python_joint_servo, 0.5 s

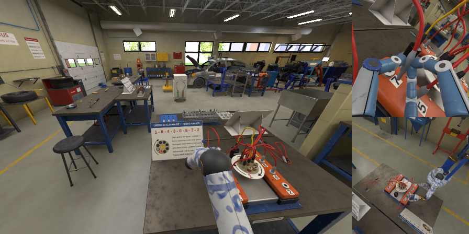R joints -26 50 -1 94 76 -69 54, 703 44 172, 74 -66 -14, -66 -75 2, 5, tips 0 -16 145, 6 6 141, -5 6 141. Torso joints 558. Base. Camera 29 174 752, 86 22 -46, 25 -97 0
arm.servo_j([-0.448, 0.873, -0.025, 1.635, 1.325, -1.198, 0.938])
arm.gripper.move(0.005)
arm.move_thumb(0.000, -0.016, 0.145)
arm.move_index(0.006, 0.006, 0.141)
arm.move_middle(-0.005, 0.006, 0.141)
torso.move(0.558)
base.move(0.000, 0.000, 0.000)

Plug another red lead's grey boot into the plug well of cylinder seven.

arm.servo_j([-0.405, 0.957, -0.037, 1.493, 1.304, -1.141, 0.894])
arm.gripper.move(0.007)
arm.move_thumb(0.000, 0.006, 0.133)
arm.move_index(-0.014, -0.007, 0.126)
arm.move_middle(0.013, -0.007, 0.126)
